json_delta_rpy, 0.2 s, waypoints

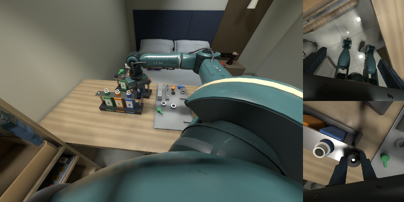R 464 -326 144, 0 0 -100, -26 -97 0, 28. L 334 112 331, 0 0 -100, 0 -100 0, 110. Base. Head -45 45. Camera 87 -58 545, 50 -50 -71, -71 -71 0

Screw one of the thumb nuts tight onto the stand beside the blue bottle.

{"right": {"position": {"x": 0.3, "y": 0.4, "z": 0.0}, "rotation": {"roll": 0.2, "pitch": -0.2, "yaw": -27.2}, "grip": 0.17}, "left": {"position": {"x": 0.5, "y": 0.1, "z": 0.1}}, "base": {"forward": 0.1, "left": 0.0, "turn_left": 0.0}, "head": {"pan": 0.1, "tilt": 0.0}}
